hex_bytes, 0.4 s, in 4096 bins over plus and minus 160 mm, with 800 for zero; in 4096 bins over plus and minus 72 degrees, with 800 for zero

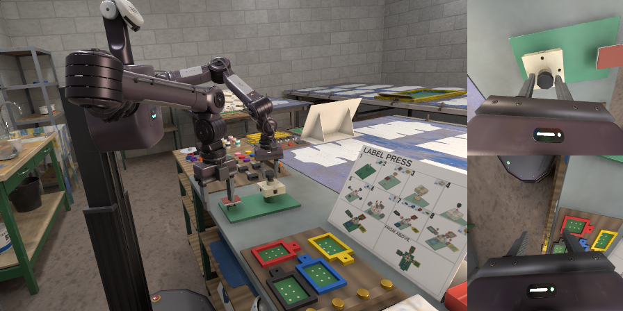R -75 365 760, 0 100 0, 82 0 57, 70. L 108 449 1138, 0 100 0, -100 0 -5, 40. Base. Camera 575, -3 29 96, 100 9 0

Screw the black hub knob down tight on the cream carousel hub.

8008008008008008005D180B7FD8097FE7FB2A0A23800800800
